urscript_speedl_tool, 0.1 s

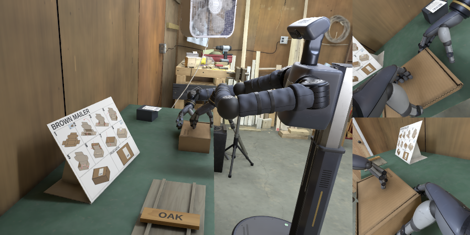R 110 522 1459, 35 71 -62, -88 1 -48, 96, tips 15 -12 123, 20 104 124, 4 107 125, -13 107 122, -28 105 102. L 171 482 1343, 11 99 0, 99 -11 -10, 75, tips 15 -1 124, 21 -88 125, 3 -94 124, -13 -93 122, -27 -91 108. Base. Camera 579, 2 31 95, 100 -6 0

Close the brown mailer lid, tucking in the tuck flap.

speedl(in_tool([0.000, 0.000, 0.000, 0.00, 0.00, 0.00]), a=5) # right
rq_move(0) # right
set_thumb([0.000, 0.000, 0.000]) # right
set_index([0.000, -0.014, 0.003]) # right
set_middle([0.000, 0.000, 0.000]) # right
set_ring([0.000, 0.000, 0.000]) # right
set_little([0.000, 0.000, 0.000]) # right
speedl(in_tool([0.000, 0.000, 0.000, 0.00, 0.00, 0.00]), a=5) # left
rq_move(47) # left
set_thumb([0.000, 0.000, 0.000]) # left
set_index([-0.001, -0.011, 0.001]) # left
set_middle([0.000, 0.000, 0.000]) # left
set_ring([0.000, 0.000, 0.000]) # left
set_little([0.000, 0.000, 0.000]) # left
set_base([0.000, 0.000, 0.00])
